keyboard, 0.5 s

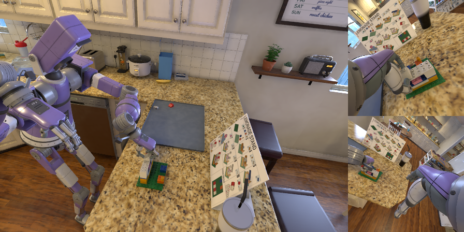R -314 394 394, 0 100 0, 97 0 -24, 96, tips 15 -12 123, 21 106 124, 4 106 125, -13 107 122. L -77 682 581, 3 100 -4, -99 3 11, 16, tips 16 -25 107, 18 -67 108, 6 -45 63, -10 -43 56. Base. Camera 782, 5 58 81, 100 -8 0

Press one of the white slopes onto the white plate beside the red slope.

L> d2 f2 x15 thumb 1 0 -1
